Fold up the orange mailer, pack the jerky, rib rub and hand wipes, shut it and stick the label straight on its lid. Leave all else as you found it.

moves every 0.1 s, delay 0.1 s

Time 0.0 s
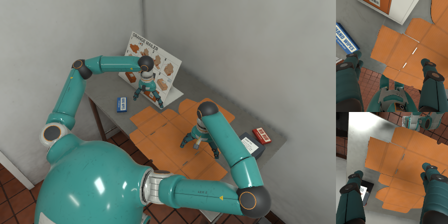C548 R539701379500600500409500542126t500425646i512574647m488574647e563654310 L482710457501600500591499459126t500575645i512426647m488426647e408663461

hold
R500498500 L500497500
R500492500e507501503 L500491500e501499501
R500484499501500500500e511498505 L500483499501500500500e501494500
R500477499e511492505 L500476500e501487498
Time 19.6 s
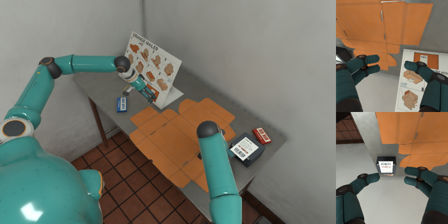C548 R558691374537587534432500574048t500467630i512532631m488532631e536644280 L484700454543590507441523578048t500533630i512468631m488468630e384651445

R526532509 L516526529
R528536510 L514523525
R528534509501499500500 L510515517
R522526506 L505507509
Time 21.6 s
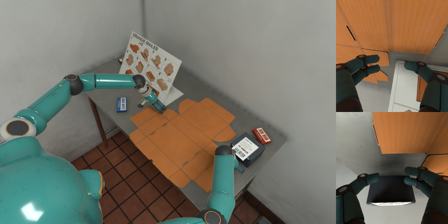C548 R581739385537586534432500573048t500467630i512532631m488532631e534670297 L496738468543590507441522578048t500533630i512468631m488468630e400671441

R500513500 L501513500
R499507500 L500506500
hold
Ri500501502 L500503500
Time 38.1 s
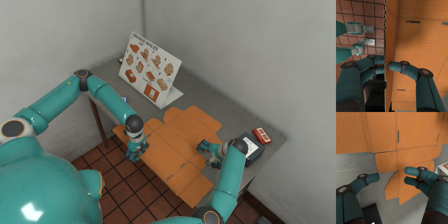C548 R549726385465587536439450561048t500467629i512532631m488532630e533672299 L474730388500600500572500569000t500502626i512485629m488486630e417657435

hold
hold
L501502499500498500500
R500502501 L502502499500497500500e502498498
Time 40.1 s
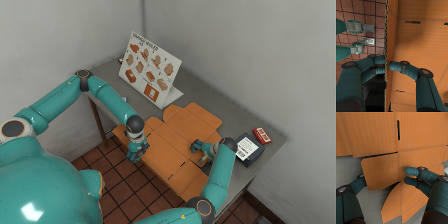C548 R543736393464587534438450560048t500466630i512532631m488532630e529677308 L475730388500600500570500571000t500502626i512486630m488486630e417657435

hold
Rt500501500
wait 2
R500500500 L499501499
R500499500
L499500499
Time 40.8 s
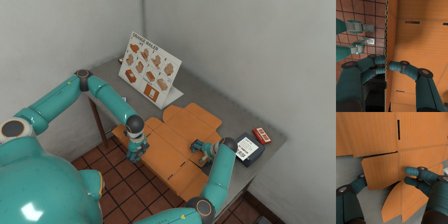C548 R543736393464587534438450560048t500467630i512532631m488532630e529677308 L475730388500600500570500572000t500502627i512486630m488486630e417657435

hold
hold
L500501500
Rt500500499 Lt500495497i500505498m500505498
Lt500501500i500501500m500501500
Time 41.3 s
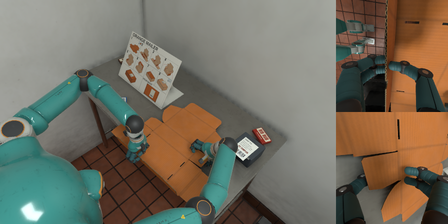C548 R543736393464587534438450560048t500467630i512532631m488532630e529676308 L474730388500600500570500572000t500502627i512486630m488486630e417657435

Lt500502500i500499500m500499500
Lt500503500i500497500m500497500
Rt500500501 Lt500504500i500496499m500496499
Lt500513503i500492500m500492500
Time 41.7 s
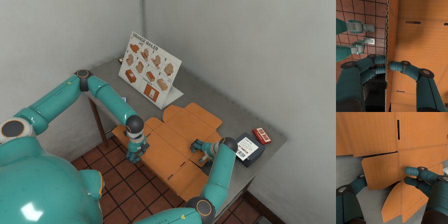C548 R543736393464587534438450560048t500467629i512532631m488532630e529676308 L474731388500600500570500572004t500505627i512484630m488484630e417657435

Lt500522503i500484502m500484502
Lt500524502i500483507m500482507
Rt500501501 Li500487505m500488504
Lt500509500i500495500m500496499
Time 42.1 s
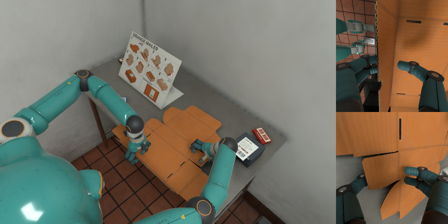C548 R543736393464587534438450560049t500466630i512532631m488532630e529676308 L474731388500600499570500572041t500527629i512468634m488468634e417657435

Lt500504500i500501496m500502496
hold
Lm500501498
Rt500500501
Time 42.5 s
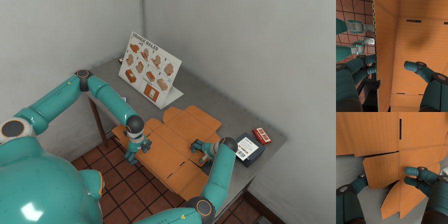C548 R543736393464587534438450560048t500467631i512532631m488532630e529676308 L474731388500600499570500572048t500533629i512468631m488468631e417657435

hold
hold
hold
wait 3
L500491500
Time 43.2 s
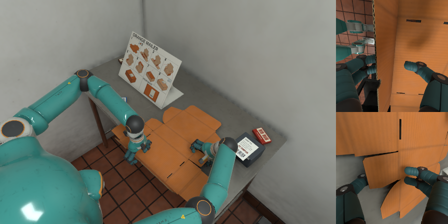C548 R543736393464587534438450560049t500466632i512532631m488532630e529676308 L474731388500600499570500572048t500533629i512468631m488468630e417657435

L500474500
L502467502500497500500
L504473505500493500500
Rt500500499 L508484510500487500500e499488499
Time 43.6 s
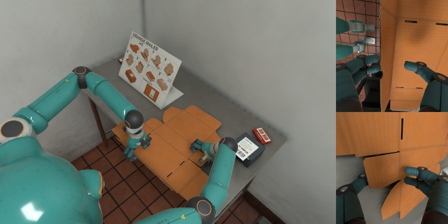C548 R543736393464587534438450560048t500466632i512532631m488532630e529676308 L475720388500600499568500574048t500533629i512468631m488468630e416651435

L511495515500481500500
Rt500500498 L513501517500478500500
Rt500500499 L514504517500477501500
L514503517501477500500
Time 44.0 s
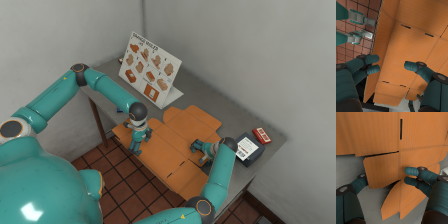C548 R543736393464587534438450560049t500466631i512532631m488532630e529676308 L480718395500600499544501590048t500533629i512468631m488468630e417651435

L514503517501476500500
L513505516500478500500
L512509515500481500500
L508516511501486500500e504506498
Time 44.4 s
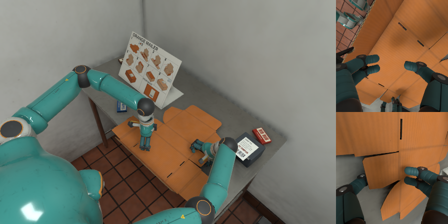C548 R543736393464587534438450560049t500466631i512532631m488532630e529676308 L486720402499600499511501599048t500533629i512468631m488468630e419653434

L504526506501492500500e503510499
L502532502500497499500e503516499
L500535500e502519499
Rt500500501 L500532500
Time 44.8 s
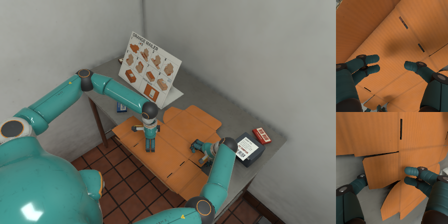C548 R543736393464587534438450560049t500466631i512532631m488532630e529676308 L488732404500600500500500600048t500533629i512468631m488468630e420659433

L499528500
Rt500501501 L500521500
Rt500501500 L500516500
R498496502499500499500 L499512500
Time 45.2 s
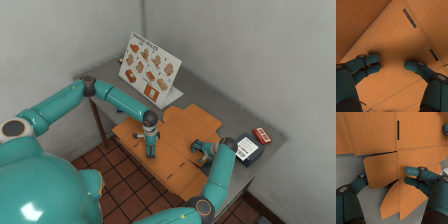C548 R543736393464587534438450560049t500466632i512532631m488532630e529676308 L488742404500600500500500600047t500533629i512468630m488469630e420664433

R495489506497501497500 L499511500i500500501m500499501
R490483512495501494500 Li500500502m500499502
R485481517493500493500 Lt500500502
R481484521492500493500 L499510501i500499503m500498503
